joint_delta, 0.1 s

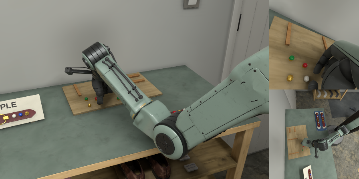R joints -5 30 87 -27 -92 42, 738 -22 879, 0 0 -100, 72 -70 0, 8, tips 22 36 129, 24 75 130, 8 52 89, -13 48 80. Torso joints 598. Base. Camera -10 431 1393, 68 -56 -48, -64 -77 -1

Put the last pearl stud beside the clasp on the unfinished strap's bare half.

R498503487499508506501t500500500m500500500r500500500 B500500500
